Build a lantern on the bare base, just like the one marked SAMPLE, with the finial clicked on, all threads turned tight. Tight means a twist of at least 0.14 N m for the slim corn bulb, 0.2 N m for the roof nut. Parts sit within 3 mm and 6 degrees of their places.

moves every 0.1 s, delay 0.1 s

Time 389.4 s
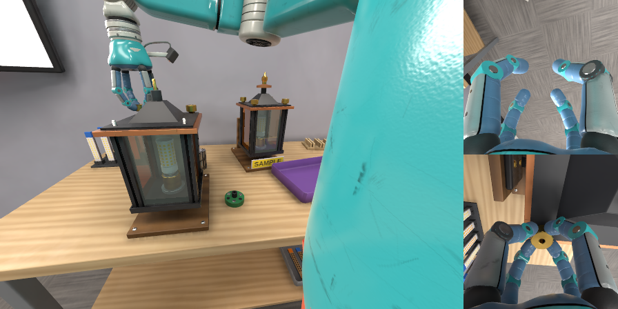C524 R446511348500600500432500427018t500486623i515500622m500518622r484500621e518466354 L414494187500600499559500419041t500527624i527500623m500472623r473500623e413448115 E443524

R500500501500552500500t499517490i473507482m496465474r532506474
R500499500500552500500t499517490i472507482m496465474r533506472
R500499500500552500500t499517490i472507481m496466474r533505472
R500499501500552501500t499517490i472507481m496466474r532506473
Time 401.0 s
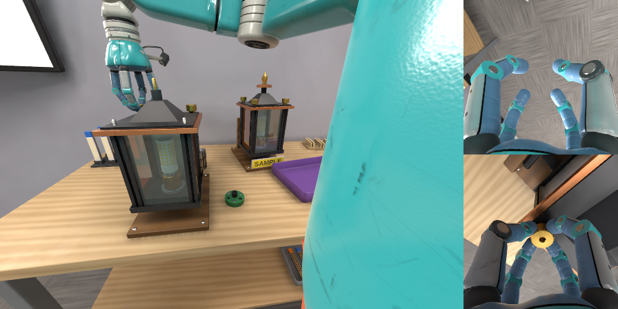C524 R445512348500600500488500401018t500485622i518500622m500516622r486500622e517467354 L414494187500600499559499419041t500527624i527500623m500472623r473500623e413449115 E443524

R500498499500550500500t500520488i472500482m500472482r527500481
R500498498500550500500t500522486i469500479m500469479r530500478
R500498498500550500500t500523485m500469478r530500477e501497500
R500498498500550500500
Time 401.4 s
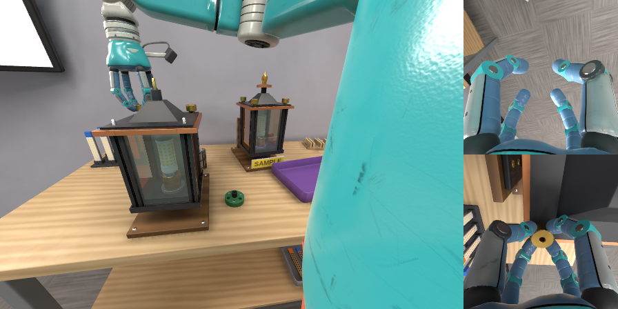C524 R445513348501600500423500437018t500485622i517500622m500516622r486500622e517467354 L414495187500600499559500419041t500527624i527500623m500472623r473500623e413449115 E443524

R500498498500550501500
R499498498500549501500
R499498498500550500500e500497499
R499498498500550500500
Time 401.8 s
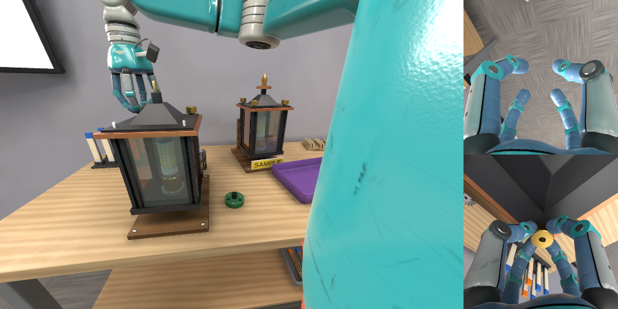C524 R445512348500600500400500498018t500485622i517500622m500516622r486500622e517466354 L414494187500600499559499419041t500527624i527500623m500472623r473500623e413449115 E443524

R498497498500550501500
R498497498500550501500
R498498498500549501500
R497498498500549501500e498496499
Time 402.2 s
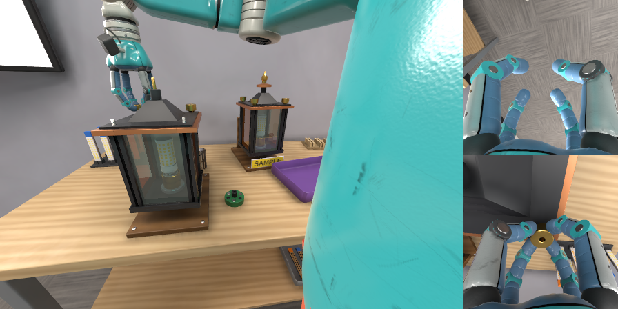C524 R445512348501600500427500568018t500485622i517500622m500516622r486500622e517466354 L414494187500600499559500419041t500527624i527500623m500472623r473500623e413449115 E443524

R497498499500550501500
R497497499500550501500
R497497499500550501500
R497498500500550501500
